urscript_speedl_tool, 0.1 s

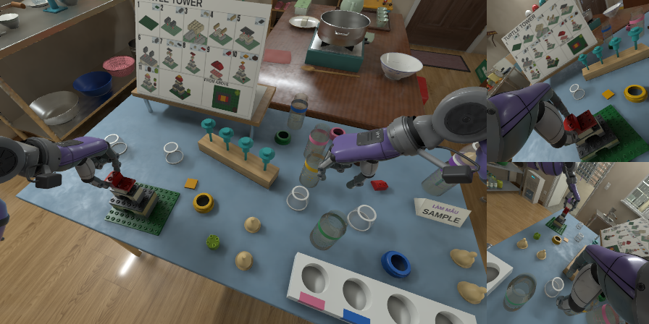R 199 387 254, 0 100 0, -94 0 34, 26, tips 16 19 124, 15 75 125, 7 43 74, -10 40 66. L -305 413 284, 3 100 1, -25 2 -97, 15, tips 15 -24 124, 15 -65 125, 7 -45 63, -10 -43 56. Base. Head 0 52. Camera 1314, 0 79 62, 100 0 0

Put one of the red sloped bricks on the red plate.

speedl(in_tool([-0.070, -0.074, 0.049, 0.08, -0.03, -0.18]), a=5) # right
rq_move(182) # right
set_thumb([-0.014, -0.023, 0.000]) # right
set_index([0.001, 0.021, 0.000]) # right
set_middle([0.000, 0.000, 0.000]) # right
set_ring([0.000, 0.000, 0.000]) # right
speedl(in_tool([0.000, 0.000, 0.000, 0.00, 0.00, 0.00]), a=5) # left
rq_move(254) # left
set_thumb([-0.011, 0.089, 0.030]) # left
set_index([-0.010, -0.098, 0.039]) # left
set_middle([0.000, 0.000, 0.000]) # left
set_ring([0.000, 0.000, 0.000]) # left
set_base([0.000, 0.000, 0.00])
set_head([0.00, 0.00])
